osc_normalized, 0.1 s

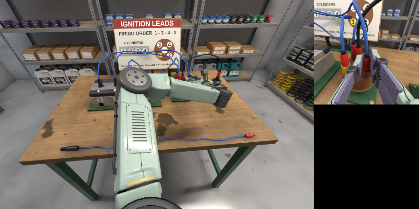R 870 -257 152, 95 22 -20, 23 -97 1, 15. Base. Head -6 42. Camera 240 -9 539, 74 -8 -66, -11 -99 0

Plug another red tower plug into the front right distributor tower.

[0.000, 0.000, -0.003, -0.004, -0.002, -0.002, 0.57, 0.000, 0.000, 0.000, 0.000, 0.000]
